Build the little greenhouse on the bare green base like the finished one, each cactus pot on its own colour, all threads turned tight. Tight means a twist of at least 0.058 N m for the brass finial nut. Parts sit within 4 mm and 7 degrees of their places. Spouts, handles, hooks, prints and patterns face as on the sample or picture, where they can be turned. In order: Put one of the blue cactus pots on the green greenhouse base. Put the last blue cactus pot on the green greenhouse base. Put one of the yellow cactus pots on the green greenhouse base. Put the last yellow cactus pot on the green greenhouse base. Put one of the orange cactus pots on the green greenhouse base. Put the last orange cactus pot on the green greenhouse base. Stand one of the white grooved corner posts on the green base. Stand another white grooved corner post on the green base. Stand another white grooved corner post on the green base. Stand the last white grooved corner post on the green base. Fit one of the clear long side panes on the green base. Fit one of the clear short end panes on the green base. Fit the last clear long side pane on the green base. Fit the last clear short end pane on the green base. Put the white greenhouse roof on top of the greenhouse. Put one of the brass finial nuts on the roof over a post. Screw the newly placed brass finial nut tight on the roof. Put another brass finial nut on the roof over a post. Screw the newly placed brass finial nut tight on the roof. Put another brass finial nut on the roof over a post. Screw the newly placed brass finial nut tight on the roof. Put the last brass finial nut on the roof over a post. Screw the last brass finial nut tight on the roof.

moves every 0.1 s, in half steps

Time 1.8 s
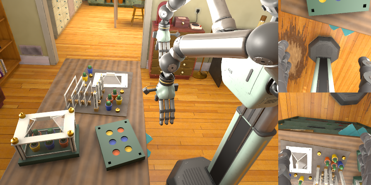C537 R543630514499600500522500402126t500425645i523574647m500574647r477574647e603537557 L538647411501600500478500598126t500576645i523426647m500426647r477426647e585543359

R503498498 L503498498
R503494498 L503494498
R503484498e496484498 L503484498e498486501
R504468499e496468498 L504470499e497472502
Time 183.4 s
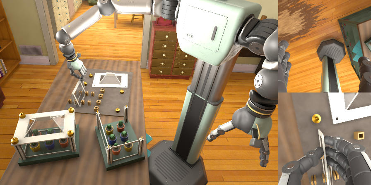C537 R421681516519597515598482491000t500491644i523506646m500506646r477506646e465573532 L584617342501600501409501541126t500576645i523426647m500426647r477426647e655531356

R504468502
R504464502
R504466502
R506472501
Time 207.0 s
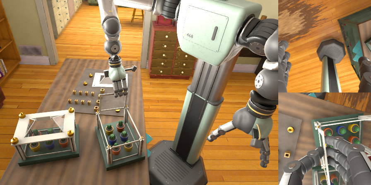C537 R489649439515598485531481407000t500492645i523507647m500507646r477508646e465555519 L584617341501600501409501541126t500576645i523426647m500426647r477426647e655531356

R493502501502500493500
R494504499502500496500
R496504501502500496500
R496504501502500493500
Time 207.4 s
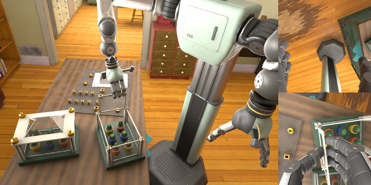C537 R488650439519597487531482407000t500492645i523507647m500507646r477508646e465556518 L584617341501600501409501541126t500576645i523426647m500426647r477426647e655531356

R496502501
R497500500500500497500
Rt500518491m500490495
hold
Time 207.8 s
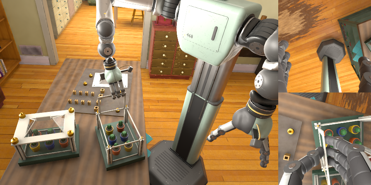C537 R487651438521597488530482406000t500492645i523507647m500507646r477508646e464557517 L584617341501600501409501541126t500576645i523426647m500426647r477426647e655531356

hold
R502510503
R501524502
R500536503
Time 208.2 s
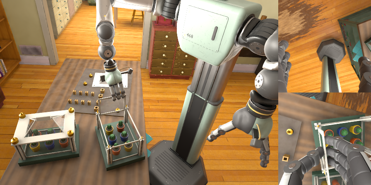C537 R487653438521597488530482407000t500492645i523507647m500507646r477508646e464558517 L584617341501600501409501541126t500576645i523426647m500426647r477426647e655531356

R500540503
R501542502
R501544502
R502544503
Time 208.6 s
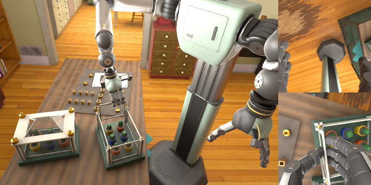C537 R487664438521597488530482406000t500492645i523507647m500507646r477508646e464563515 L584617341501600501409501541126t500576645i523426647m500426647r477426647e655531356

R501542502e499518486
R501540502498498501500e498516484
R501538502
R501532502
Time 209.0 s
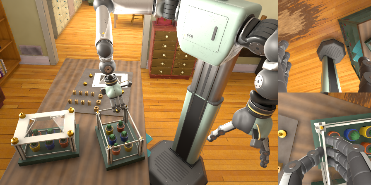C537 R487672438521597488531481407000t500492645i523507647m500507646r477507646e464567513 L584617341501600501409501541126t500576645i523426647m500426647r477426647e655531356

R500526503
R500518503
R502512503
hold
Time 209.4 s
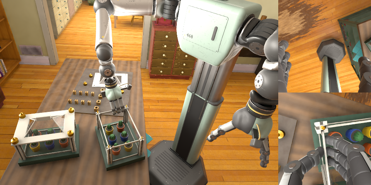C537 R487676438521597487531481407000t500492645i523507647m500507646r477508646e464570512 L584617341501600501409501541126t500576645i523426647m500426647r477426647e655531356

hold
R501498502
hold
hold
hold
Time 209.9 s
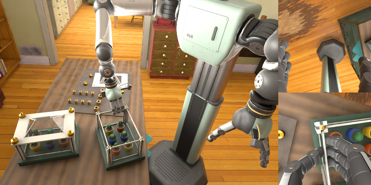C537 R487676438521597488531481407000t500492645i523507647m500507646r477508646e464570512 L584617341501600501409501541126t500576645i523426647m500426647r477426647e655531356

R502502503500502500500t500515493i500491496m500492497r500492497
R502504503t500506498i500496499m500497499r500497499
Rt500499500i500501500m500501500r500501500
R502504503500498500500
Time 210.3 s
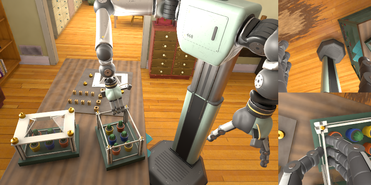C537 R487676438521597487530481407000t500491645i523508647m500508646r477509646e464570512 L584617341501600501409501541126t500576645i523426647m500426647r477426647e655531356

Rt500499500i500501500
R502502503i500501500m500501500r500501500
Rt500498500i500502500m500502500r500502500
Rt500493500i500507500m500506500r500506500
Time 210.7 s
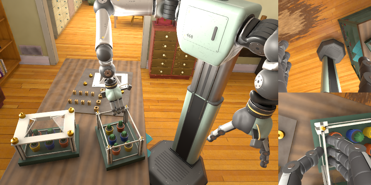C537 R487677438521597488531481407003t500489645i523510647m500510646r477510646e464570512 L584617341501600501409501541126t500576645i523426647m500426647r477426647e655531356

Rt500492499i500506499
Rt500495499r500503500
R500498503t500498500r500501500
hold
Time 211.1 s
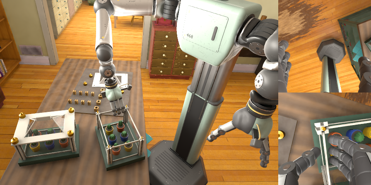C537 R487677438521597488531481407014t500483645i523515646m500515646r477514646e464570512 L584617341501600501409501541126t500576645i523426647m500426647r477426647e655531356

hold
hold
R500482503
R501464504
